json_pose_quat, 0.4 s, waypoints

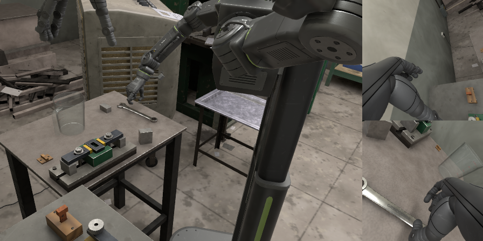R 465 -359 827, 2 0 -100, 51 86 1, 22, tips 13 16 91, 14 63 91, 5 37 62, -9 34 53, -18 34 48. L 333 423 1381, 0 0 -100, -100 0 0, 81, tips 13 10 103, 18 -89 104, 3 -90 105, -11 -90 102, -24 -88 86. Base. Camera 107 901 1548, 10 -85 -52, -98 -16 8
{"right": {"position": [0.465, -0.359, 0.827], "rotation": [0.011, 0.265, 0.964, 0.001], "gripper": 0.022, "thumb": [0.013, 0.016, 0.091], "index": [0.014, 0.063, 0.091], "middle": [0.005, 0.037, 0.062], "ring": [-0.009, 0.034, 0.053], "little": [-0.018, 0.034, 0.048]}, "left": {"position": [0.333, 0.423, 1.381], "rotation": [0.001, 0.707, -0.707, 0.000], "gripper": 0.081, "thumb": [0.013, 0.010, 0.103], "index": [0.018, -0.089, 0.104], "middle": [0.003, -0.090, 0.105], "ring": [-0.011, -0.090, 0.102], "little": [-0.024, -0.088, 0.086]}, "base": [0.000, 0.000, 0.000]}

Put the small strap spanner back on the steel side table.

{"right": {"position": [0.464, -0.359, 0.852], "rotation": [0.010, 0.261, 0.965, 0.001], "gripper": 0.021, "index": [0.014, 0.064, 0.091], "ring": [-0.009, 0.034, 0.054]}, "left": {"position": [0.333, 0.423, 1.380]}}
